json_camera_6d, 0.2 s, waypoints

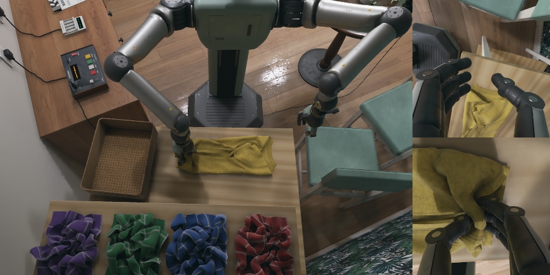R -98 73 1319, 1 38 93, -100 -2 1, 5, tips 0 -16 145, 23 1 147, 0 7 147, -23 11 147. L 429 -44 1223, 3 37 93, 15 92 -37, 30, tips 0 25 145, 23 -23 147, 0 -23 146, -23 -23 146. Base. Camera 2008, -3 -38 -93
{"right": {"position": [-0.098, 0.073, 1.319], "rotation": [-0.021, 0.926, -0.378, -1.000, -0.017, 0.014], "gripper": 0.005, "thumb": [0.000, -0.016, 0.145], "index": [0.023, 0.001, 0.147], "middle": [0.000, 0.007, 0.147], "ring": [-0.023, 0.011, 0.147]}, "left": {"position": [0.429, -0.044, 1.223], "rotation": [0.988, -0.154, 0.031, 0.154, 0.916, -0.370], "gripper": 0.030, "thumb": [0.000, 0.025, 0.145], "index": [0.023, -0.023, 0.147], "middle": [0.000, -0.023, 0.146], "ring": [-0.023, -0.023, 0.146]}, "base": [0.000, 0.000, 0.000]}

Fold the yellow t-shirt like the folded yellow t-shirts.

{"right": {"position": [-0.095, 0.069, 1.310], "rotation": [-0.021, 0.925, -0.380, -1.000, -0.017, 0.015], "gripper": 0.000, "thumb": [0.000, -0.004, 0.140], "index": [0.023, -0.005, 0.144], "middle": [0.000, -0.001, 0.144], "ring": [-0.023, 0.006, 0.145]}, "left": {"position": [0.429, -0.044, 1.223], "rotation": [0.988, -0.154, 0.031, 0.154, 0.916, -0.370], "gripper": 0.031, "thumb": [0.000, 0.026, 0.144], "index": [0.023, -0.023, 0.146], "middle": [0.000, -0.023, 0.146], "ring": [-0.023, -0.023, 0.146]}, "base": [0.000, 0.000, 0.000]}
